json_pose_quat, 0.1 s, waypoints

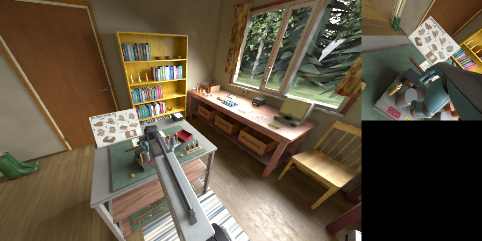R 703 -99 173, 0 -1 -100, 100 9 0, 53, tips 15 13 122, 24 81 123, 7 81 123, -9 32 79, -18 32 70. Base. Camera 24 114 797, 67 -54 -51, -63 -78 0
{"arm": {"position": [0.703, -0.099, 0.173], "rotation": [0.003, 0.676, 0.737, -0.002], "gripper": 0.053, "thumb": [0.015, 0.013, 0.122], "index": [0.024, 0.081, 0.123], "middle": [0.007, 0.081, 0.123], "ring": [-0.009, 0.032, 0.079], "little": [-0.018, 0.032, 0.070]}, "base": [0.000, 0.000, 0.000]}

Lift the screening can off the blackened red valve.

{"arm": {"position": [0.692, -0.094, 0.174], "rotation": [0.000, 0.675, 0.737, -0.003], "ring": [-0.009, 0.031, 0.077], "little": [-0.018, 0.032, 0.071]}}
